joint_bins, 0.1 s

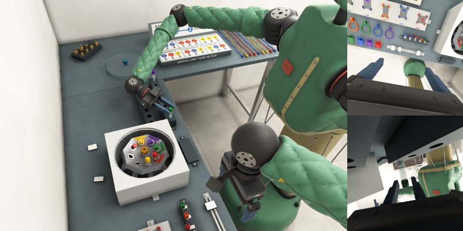R joints 71 57 -93 102 -28 80 -105, 597 -197 101, -65 72 -26, -74 -67 0, 33. L joints 109 71 -94 123 103 -98 52, 609 376 350, 0 0 -100, 0 -100 0, 110. Torso joints 687. Base. Camera 853 607 947, -23 -65 -73, -95 31 2

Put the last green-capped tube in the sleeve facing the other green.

130 129 127 130 123 126 131 76 128 128 128 128 128 128 128 255 128 128 128 128
